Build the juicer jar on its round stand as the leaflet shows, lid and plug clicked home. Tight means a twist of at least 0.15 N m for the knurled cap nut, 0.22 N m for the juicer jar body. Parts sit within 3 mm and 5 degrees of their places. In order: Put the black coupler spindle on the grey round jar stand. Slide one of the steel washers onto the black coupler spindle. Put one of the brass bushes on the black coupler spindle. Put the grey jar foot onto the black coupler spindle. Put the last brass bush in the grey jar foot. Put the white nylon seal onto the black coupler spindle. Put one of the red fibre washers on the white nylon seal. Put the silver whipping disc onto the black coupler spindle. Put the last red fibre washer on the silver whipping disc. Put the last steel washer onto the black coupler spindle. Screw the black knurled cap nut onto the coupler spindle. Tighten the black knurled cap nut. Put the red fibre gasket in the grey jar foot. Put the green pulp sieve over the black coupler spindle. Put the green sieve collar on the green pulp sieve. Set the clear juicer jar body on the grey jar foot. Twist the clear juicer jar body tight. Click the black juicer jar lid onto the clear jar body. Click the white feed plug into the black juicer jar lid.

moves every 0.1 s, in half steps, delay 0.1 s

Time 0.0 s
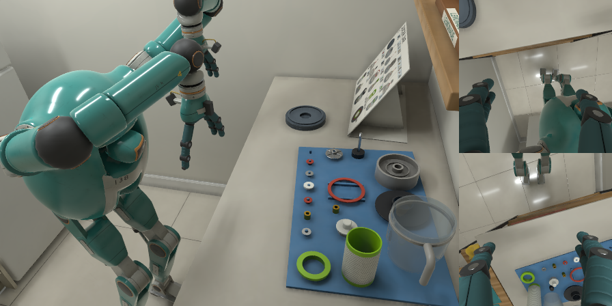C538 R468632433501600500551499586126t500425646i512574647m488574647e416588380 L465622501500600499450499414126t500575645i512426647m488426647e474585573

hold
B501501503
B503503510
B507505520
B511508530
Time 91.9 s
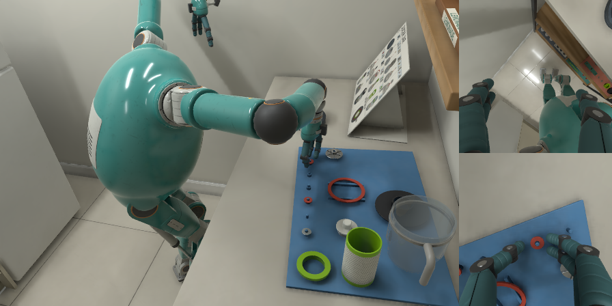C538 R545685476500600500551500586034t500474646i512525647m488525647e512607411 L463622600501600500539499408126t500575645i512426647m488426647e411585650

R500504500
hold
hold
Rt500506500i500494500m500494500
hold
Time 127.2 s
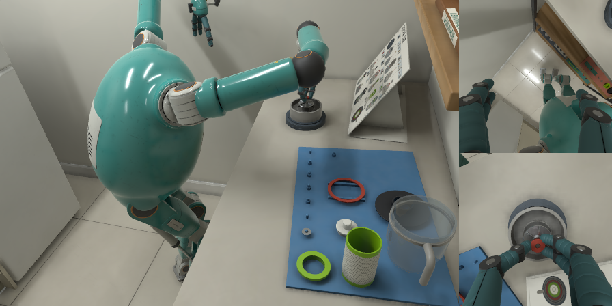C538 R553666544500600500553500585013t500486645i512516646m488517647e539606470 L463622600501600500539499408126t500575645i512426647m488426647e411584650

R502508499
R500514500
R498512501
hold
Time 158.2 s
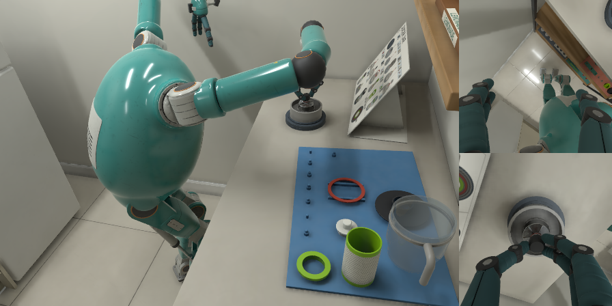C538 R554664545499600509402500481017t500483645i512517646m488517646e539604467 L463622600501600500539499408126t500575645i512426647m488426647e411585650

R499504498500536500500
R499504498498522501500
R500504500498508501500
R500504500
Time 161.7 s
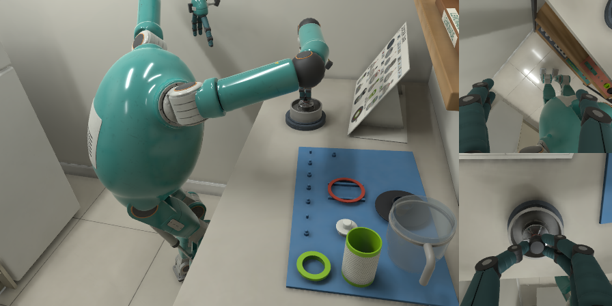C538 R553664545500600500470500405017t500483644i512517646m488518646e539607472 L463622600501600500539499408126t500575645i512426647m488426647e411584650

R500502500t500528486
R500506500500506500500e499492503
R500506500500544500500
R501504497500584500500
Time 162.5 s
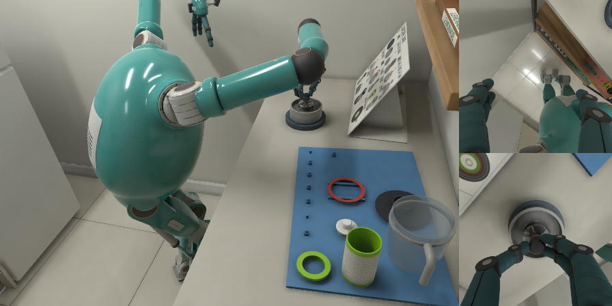C538 R554664545500600500410500456017t500483644i512517646m488518646e539605472 L463622600501600500539499408126t500575645i512426647m488426647e411585650

R499504498499604498500
R500506500499604498500e496484499
R500504500500606500500
R499504498500606500500
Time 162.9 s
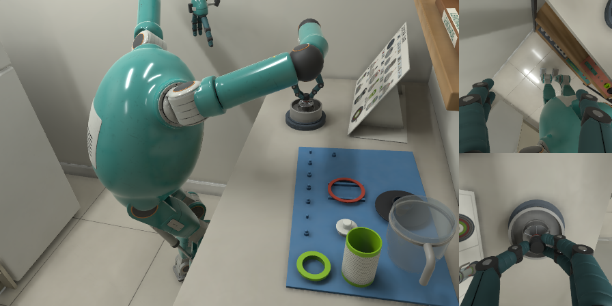C538 R553664545500600500409500541017t500483644i512517646m488518646e538601472 L463622600501600500539499408126t500575645i512426647m488426647e411585650

R501506497499604498500e496486501
R499506498497604499500
R500504500498606501500
R500504500500604500500
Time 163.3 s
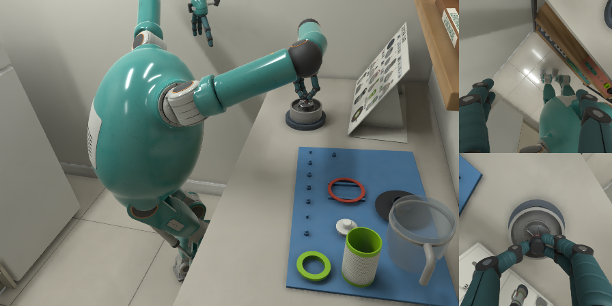C538 R553664545500600500465500594017t500483644i512517646m488518646e537599472 L463622600501600500539499408126t500575645i512426647m488426647e411585650

R499506498499604498500e496484501
R499506498497604499500
R500504500498604501500
R500506500500604500500e495488504
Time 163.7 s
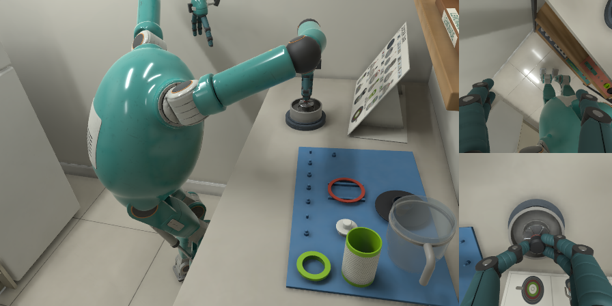C538 R553664545500600500532500595017t500483644i512517646m488518646e536597472 L463622600501600500539499408126t500575645i512426647m488426647e411584650

R500506500499606498500
R500504500498604501500e493484505
R500506500498604501500
R500506500499604498500e491480505
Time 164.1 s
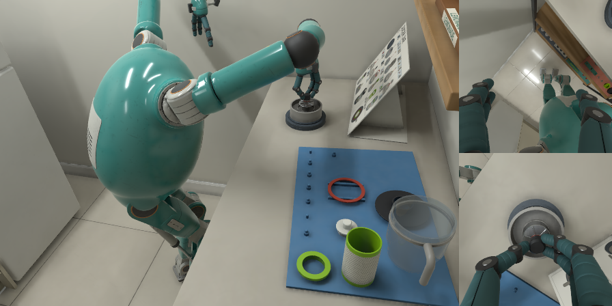C538 R553664545500600500589500545017t500483644i512517646m488518646e535593473 L463622600501600500539499408126t500575645i512426647m488426647e411584650

R500504500500604500500
R500504500500604500500
R502504499498606501500e492484507
R502504499498604501500t500527486m500476489
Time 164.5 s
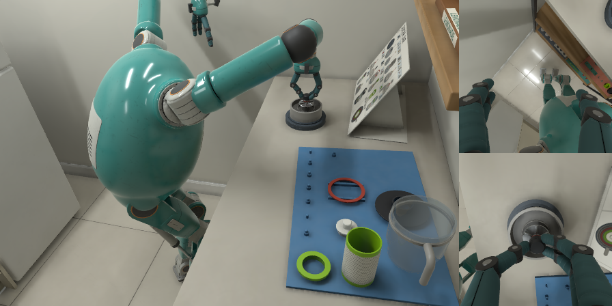C538 R553664545500600500591500459017t500483644i512517646m488518646e533589475 L463622600501600500539499408126t500575645i512426647m488426647e411584650

R500504500500604500500e491482511
R500506500500604500500
R502504499499604498500
R501504497500598500500e489480510
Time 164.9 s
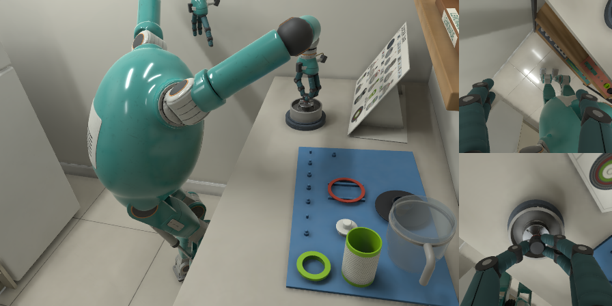C538 R553665546500600500536500407017t500483644i512516646m488517646e531585477 L463622600501600500539499408126t500575645i512426647m488426647e411584650

R502504499500562500500
hold
hold
R499504498
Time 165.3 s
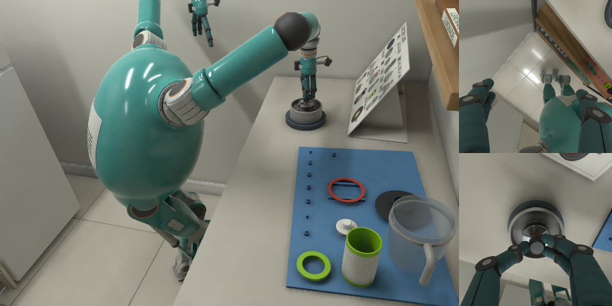C538 R553665546500600500510500400017t500483644i512516646m488517646e530583478 L463622600501600500539499408126t500575645i512426647m488426647e411585650

Rt500521490i500483493m500481492
R499502498t500507497i500494498m500493498
Rt500499500i500501500m500501500
Rt500499500i500502500m500502500
R500502500500492500500t500498500i500503500m500503500
R500500500500454500500t500498500i500503500m500504500
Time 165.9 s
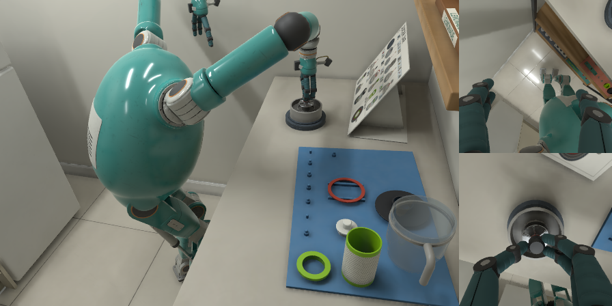C538 R553665545500600500512500401023t500480645i512519646m488520646e530583478 L463622600501600500539499408126t500575645i512426647m488426647e411584650

R499500498501414502500t500498500i500503500
R499500498501396502500e509516490
R500500500500392500500i500501500
R498498501500392500500
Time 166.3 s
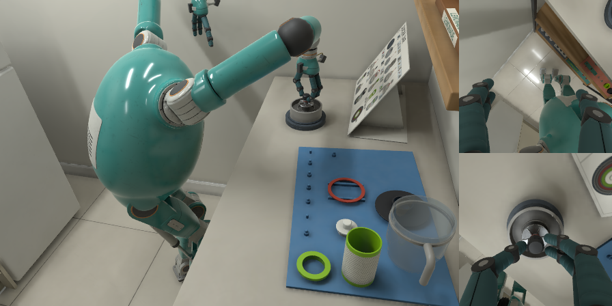C538 R553664545500600500568500426027t500477645i512522646m488523646e532586476 L463622600501600500539499408126t500575645i512426647m488426647e411584650

R499500498500392500500
R499500498501392502500t500499500i500501500e507516491
R499500498501392502500t500498500i500502500m500501500
R500500500500392500500t500498501i500502501
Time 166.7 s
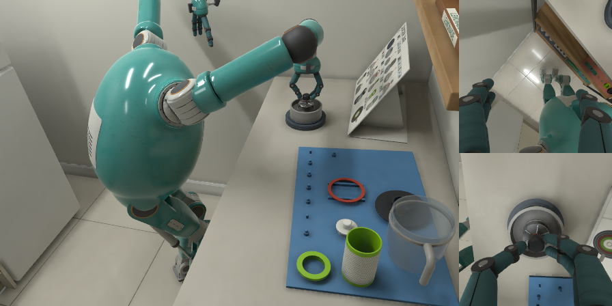C538 R553664545500600500600500509029t500477645i512522646m488523646e534591474 L463622600501600500539499408126t500575645i512426647m488426647e411584650

R500500500500392500500e506516494
R502500499501392502500
R502500499501392502500e504512494
R501500497500392500500
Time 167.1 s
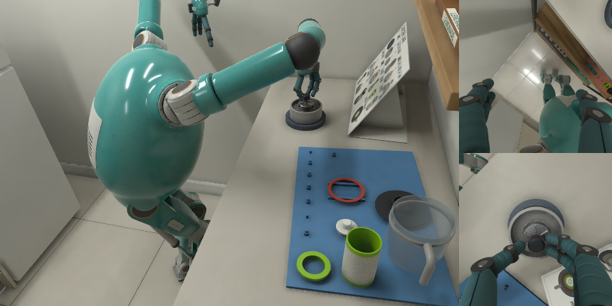C538 R553664545500600500569500572031t500475646i512524647m488524646e536594473 L463622600501600500539499408126t500575645i512426647m488426647e411585650

R500500500500390500500
R500502500501392502500e506516498
R503500501500394500500
R502500499500392500500
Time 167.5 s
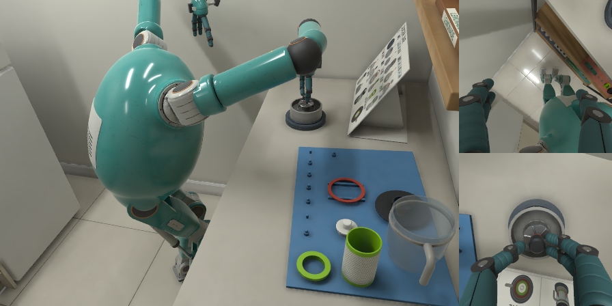C538 R554664545500600500484500599031t500475646i512524647m488524646e537598472 L463622600501600500539499408126t500575645i512426647m488426647e411585650

R500500500500390500500e504512499
R501500502501390502500
R501500502501392502500
R500504500500392500500e504512499
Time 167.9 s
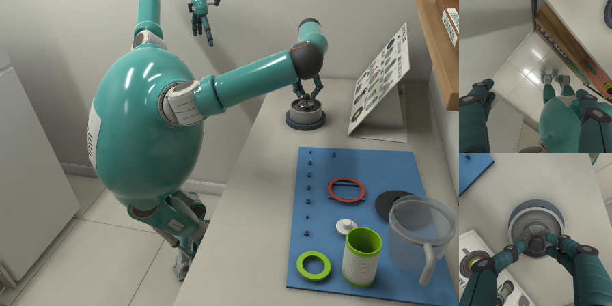C538 R554664545500600500417499555031t500475646i512524647m488524646e538602471 L463622600501600500539499408126t500575645i512426647m488426647e411584650

R501500502500392500500
R501498502500392500500
R500500500500392500500e503508501
R500502500500392500500
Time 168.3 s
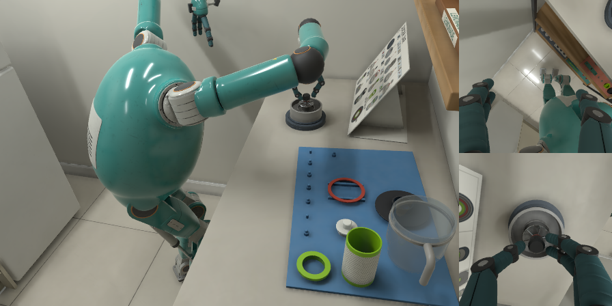C538 R554664545500600500401500487031t500475646i512524647m488524646e539604472 L463622600501600500539499408126t500575645i512426647m488426647e411584650

R499500503500392500500
R499500503501392502500e501506504
R498500501501400502500
R500500500500438500500
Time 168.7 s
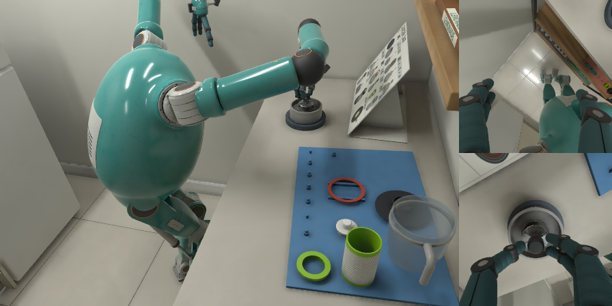C538 R554664545500600500441500419031t500475646i512524647m488524646e539605472 L463622600501600500539499408126t500575645i512426647m488426647e411584650

R500502500500478500500
R500500500
hold
hold
hold
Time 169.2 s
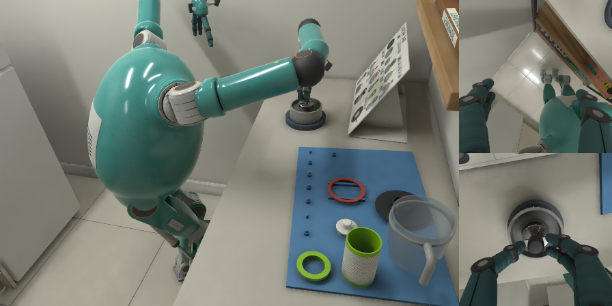C538 R553664545500600500457500410031t500475646i512524647m488524646e539606472 L463622600501600500539499408126t500575645i512426647m488426647e411584650

Rt500506500i500494500m500496501
hold
Rt500506500i500494500m500496500
Rt500500499i500494500m500494500
Rt500499500i500499500m500494500
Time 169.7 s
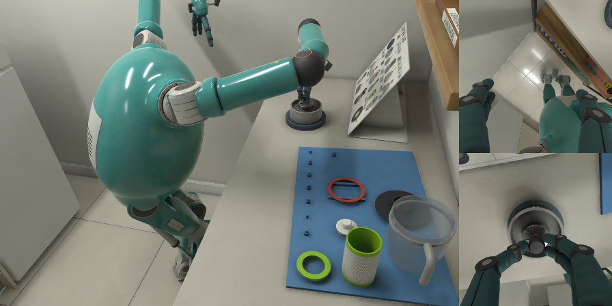C538 R553664545500600500457500410022t500480646i512518647m488519647e539606471 L463622600501600500539499408126t500575645i512426647m488426647e411584650

Rm500494500
Rt500507498i500494498m500496498
Rt500519493i500485495m500488495
Rt500520491i500484494m500487494
Rt500521491i500484494m500485494
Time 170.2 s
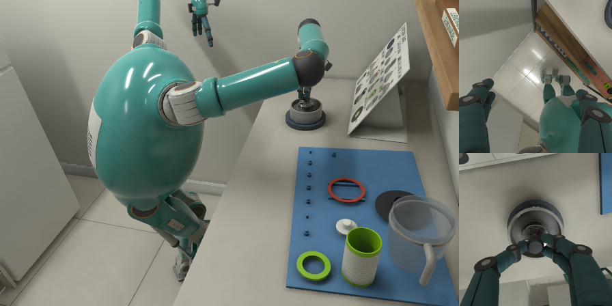C538 R553664545500600500457500410018t500481645i512516647m488516647e539606471 L463622600501600500539499408126t500575645i512426647m488426647e411584650

R500500500t500522490i500483493m500483493
R500504500t500522490i500482493
R500506500500524500500t500523489i500482492m500482492
R500504500500568500500i500481492
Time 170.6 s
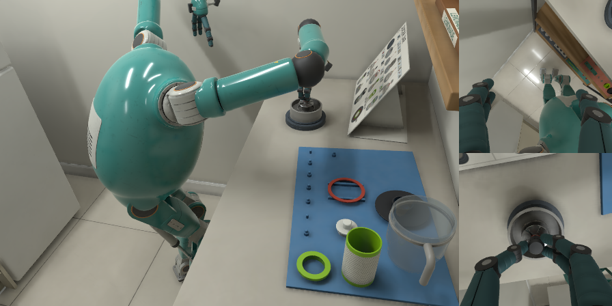C538 R553665545500600500455500411017t500481645i512515646m488516646e539606471 L463622600501600500539499408126t500575645i512426647m488426647e411584650

R500504500499598498500t500526487i500479491m500480491e498490501
R502504499499608498500t500529485i500477490m500478490
R501504497500610500500t500529484i500477489m500477489e498490501
R501504497500612500500
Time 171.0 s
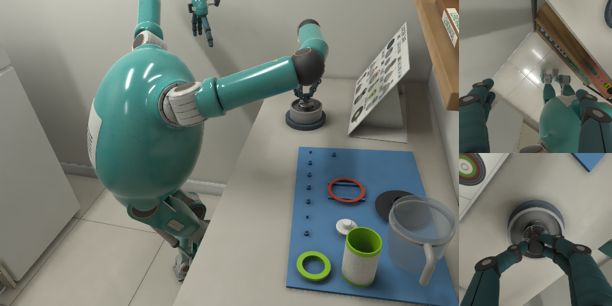C538 R554665545500600500408500462017t500482645i512515646m488516646e539605472 L463622600501600500539499408126t500575645i512426647m488426647e411585650

R500504500500610500500e496486501
R500502500499610498500
R501502497499610498500
R501504497500608500500e497486503
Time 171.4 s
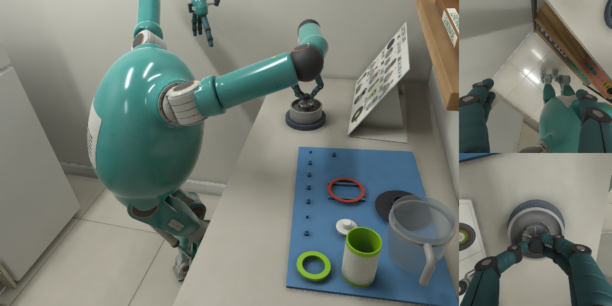C538 R553665545500600500414500552016t500482644i512515646m488516646e538602472 L463622600501600500539499408126t500575645i512426647m488426647e411584650

R499502498500608500500
R499502498497610499500
R501502497497608499500
R501502497499608498500e496486501
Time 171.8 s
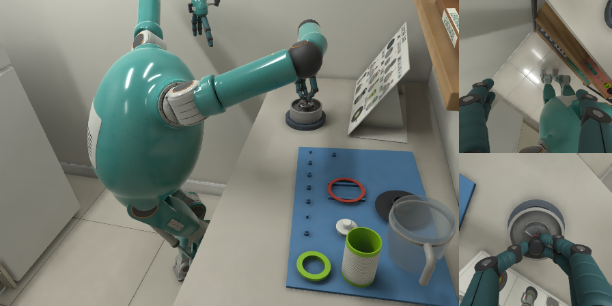C538 R553665545500600500479500598016t500482644i512515646m488516646e537599472 L463622600501600500539499408126t500575645i512426647m488426647e411584650

R499504498499608498500
R499504498500608500500e497486503
R500502500500610500500
R499502498498610501500e492482507
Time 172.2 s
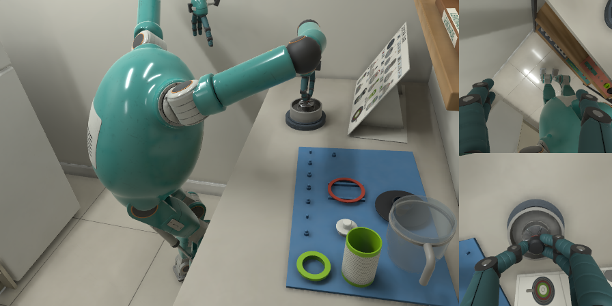C538 R553665545500600501557499582016t500482644i512515646m488516646e536596472 L463622600501600500539499408126t500575645i512426647m488426647e411584650

R499504498498608501500
R500504500498608501500
R500502500498608501500e492482507
R500502500499608498500
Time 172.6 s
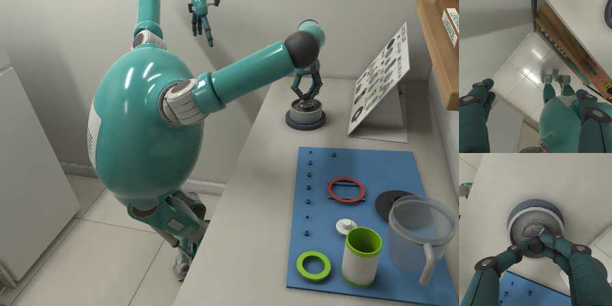C538 R553665545500600500599500514016t500482644i512515646m488516646e535592474 L463622600501600500539499408126t500575645i512426647m488426647e411584650

R500502500499608498500
R500502500500608500500e492482507
R500502500500608500500
R500504500500608500500e491482511
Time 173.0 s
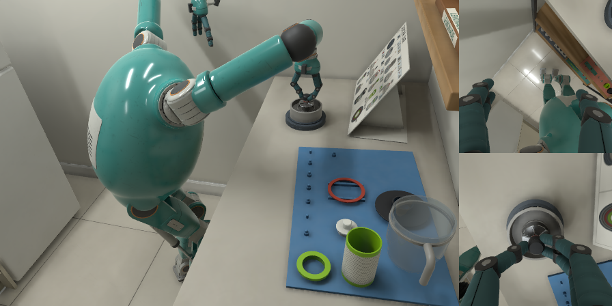C538 R553665545500600500584500445016t500482644i512515646m488516646e533589475 L463622600501600500539499408126t500575645i512426647m488426647e411585650

R500504500500610500500
R500502500500608500500e489480512
R500502500500584500500
R500502500500540500500
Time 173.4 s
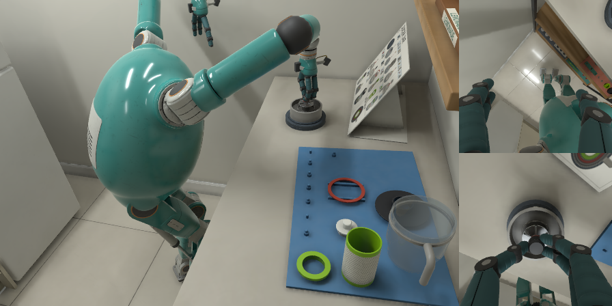C538 R553665545500600500519500402016t500482644i512515646m488516646e531585477 L463622600501600500539499408126t500575645i512426647m488426647e411584650

R500502500
hold
hold
Rt500515494i500488496m500488496
Rt500501500i500499500m500499500
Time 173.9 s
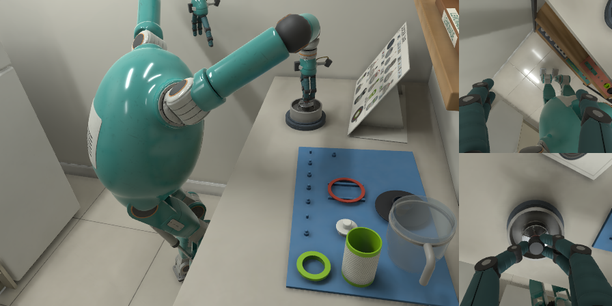C538 R553665545500600500509500400017t500482644i512515646m488516646e531584478 L463622600501600500539499408126t500575645i512426647m488426647e411584650

R500500500t500499500i500501500m500501500
Rt500498500i500502500m500503500
Rt500498500i500503500m500504500
Rt500497500i500503500m500504500
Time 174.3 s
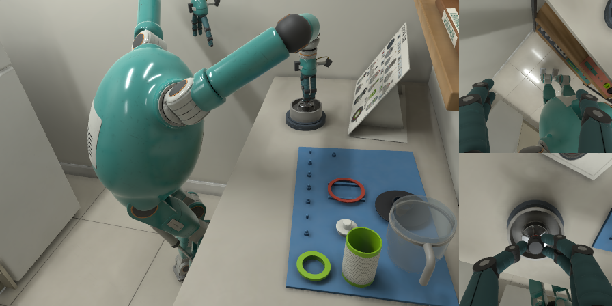C538 R553665545500600500509500400023t500478645i512518647m488519646e531584478 L463622600501600500539499408126t500575645i512426647m488426647e411584650

Ri500503500
R500500500i500504500m500502500
Rm500502500
Ri500503500m500502500
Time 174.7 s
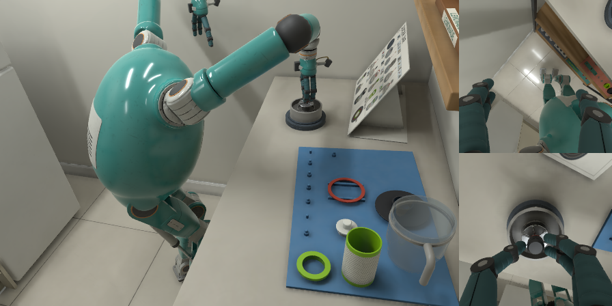C538 R553665545500600500509500400029t500476645i512522647m488522646e531584477 L463622600501600500539499408126t500575645i512426647m488426647e411584650

Rt500499500
hold
R500500500500476500500
R500500500500432500500
R498500501501402502500e507514491
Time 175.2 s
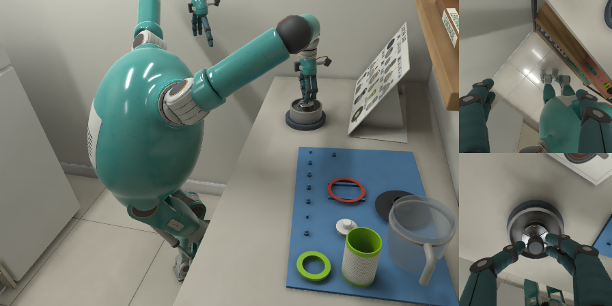C538 R553665545500600500533500405032t500475645i512524647m488524646e532586477 L463622600501600500539499408126t500575645i512426647m488426647e411584650

R500498500501392502500
R499498498500392500500
R499500498500392500500
R499500498500392500500e507514495
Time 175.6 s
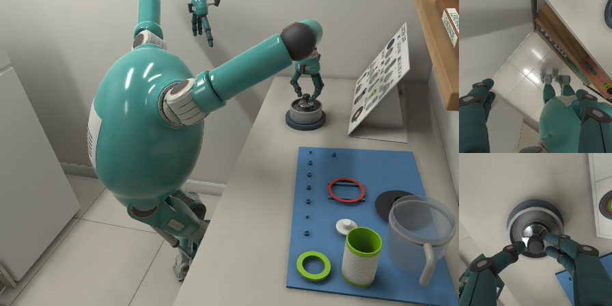C538 R553665545500600500587500450032t500475645i512524647m488524646e533589475 L463622600501600500539499408126t500575645i512426647m488426647e411584650

R500498500501392502500
R500498500501390502500
R499500498500390500500e506514492
R501500497500392500500
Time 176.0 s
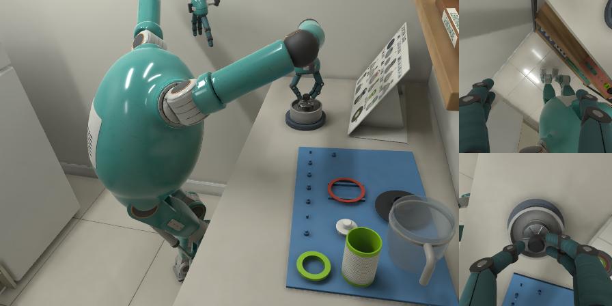C538 R553665545500600500595500530032t500475645i512524647m488524646e535593473 L463622600501600500539499408126t500575645i512426647m488426647e411584650

R500500500501392502500
R500502500501392502500e505514496
R502500499500392500500
R500500500500390500500
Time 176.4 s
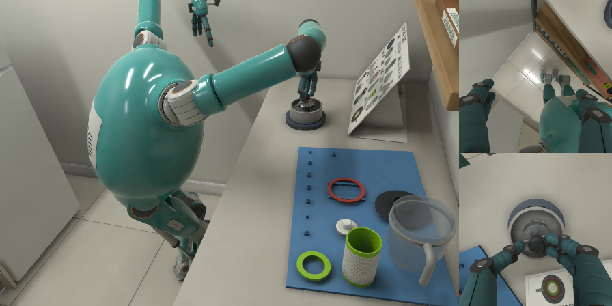C538 R553665545500600500544500590032t500475645i512524647m488524646e536596472 L463622600501600500539499408126t500575645i512426647m488426647e411585650

R500500500500390500500e505516496
R502500499501390502500
R503500501500392500500e503508501
R501502502500392500500
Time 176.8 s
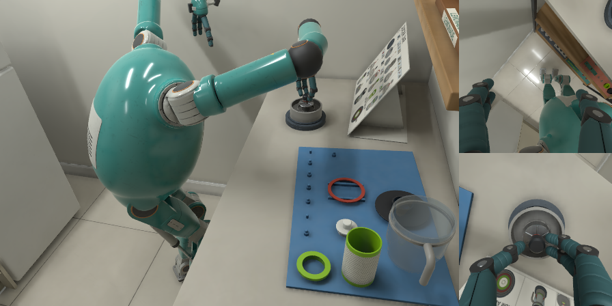C538 R554664545500600500463500593032t500475645i512524647m488524646e537599472 L463622600501600500539499408126t500575645i512426647m488426647e411584650

R501500502500390500500
R500502500499392503500e504516501
R500500500501392502500
R501500502500392500500e502508499
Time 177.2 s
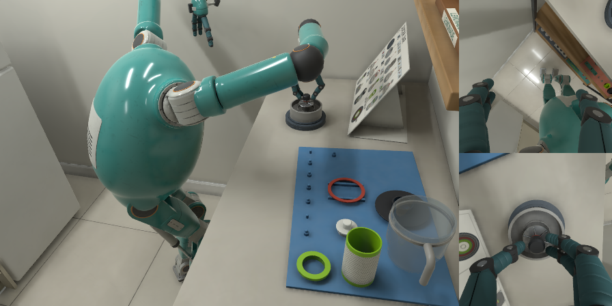C538 R554665545500600500407500536032t500475645i512524647m488524646e538602472 L463622600501600500539499408126t500575645i512426647m488426647e411584650

R501500502500392500500
R501500502500390500500
R500502500501390502500e502508499
R498500501501392502500
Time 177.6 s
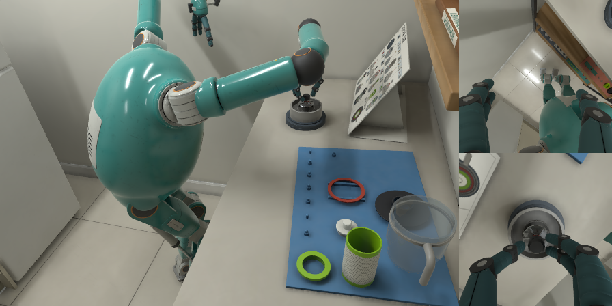C538 R554665545500600500410500456032t500475645i512524647m488524646e539605472 L463622600501600500539499408126t500575645i512426647m488426647e411584650

R499498503500392500500
R498500501500416500500
R500500500500460500500
hold
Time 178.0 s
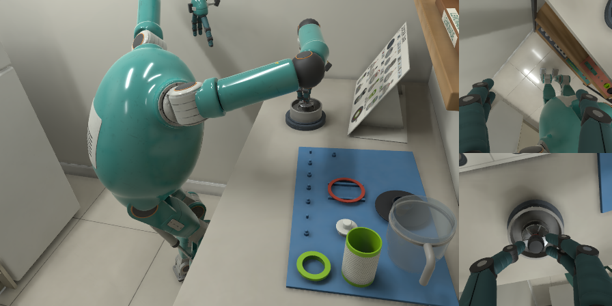C538 R553664545500600500458500409032t500475645i512524647m488524646e539607472 L463622600501600500539499408126t500575645i512426647m488426647e411584650

hold
R500500500500500500500
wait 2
Rt500504500i500495500m500495500
hold
Rt500504500i500495500
Rt500504500i500495500m500495500
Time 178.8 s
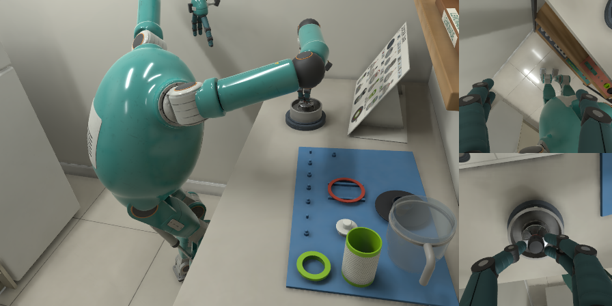C538 R553664545500600500459500409026t500478645i512521647m488521646e539607472 L463622600501600500539499408126t500575645i512426647m488426647e411584650

Rt500504500i500495500m500495500
Rt500499500i500499500m500498500
Rt500511496i500491497m500492497
Rt500523490i500483493m500484493
Rt500531484i500476489m500477490
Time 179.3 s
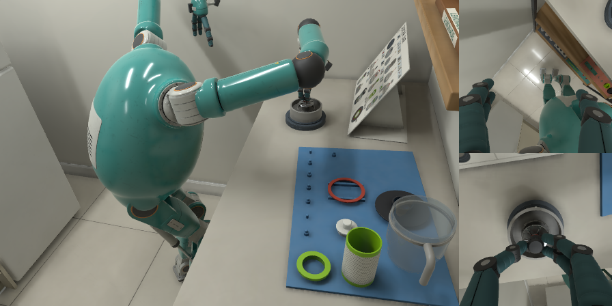C538 R553664545500600500459500409020t500480645i512517647m488517647e539607472 L463622600501600500539499408126t500575645i512426647m488426647e411584650

R500500500m500478490
R500502500i500476489m500476489
R500504500
R500506500500524500500e499496496
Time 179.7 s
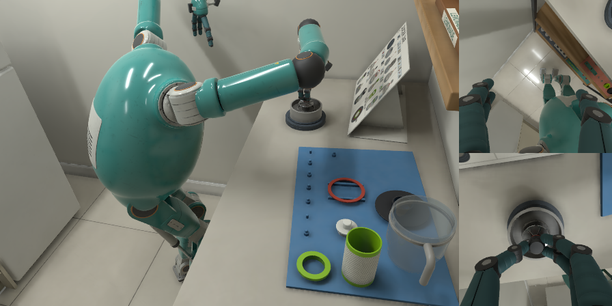C538 R554665545500600500459500409017t500482644i512516646m488517646e539607472 L463622600501600500539499408126t500575645i512426647m488426647e411584650

R500506500500568500500
R499506498500598500500e497488499
R499506498500608500500
R499504498499612498500
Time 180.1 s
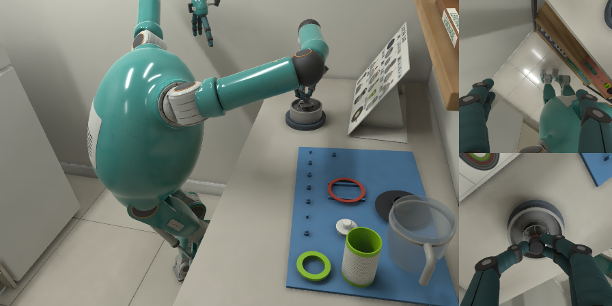C538 R554665545500600500419500442017t500482644i512516646m488517646e539606472 L463622600501600500539499408126t500575645i512426647m488426647e411584650

R501504497499612498500e498490501
R502506499500610500500
R499504498500610500500
R499504498499612498500e496486501
